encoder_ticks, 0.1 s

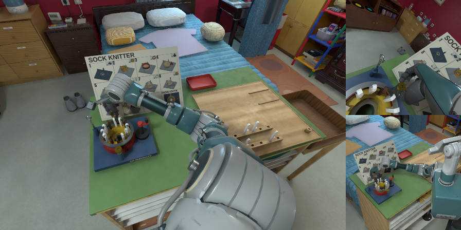R joints 18 46 -8 98 33 -74 26, 568 -380 100, 1 0 -100, 97 -26 1, 22, tips 15 28 125, 23 65 125, 6 64 126, -10 40 66, -21 39 59. Torso joints 708. Base. Head -60 48. Camera 92 -73 648, 34 -58 -74, -87 -50 0
2258,2575,1962,3159,2422,1207,2346,22,15,28,125,23,65,125,6,64,126,-10,40,66,-21,39,59,708,0,0,2048,1366,2591

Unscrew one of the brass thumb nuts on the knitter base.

2257,2610,1964,3123,2568,1266,2150,6,15,35,123,23,62,124,6,60,124,-10,40,65,-21,38,59,708,0,0,2048,1366,2591
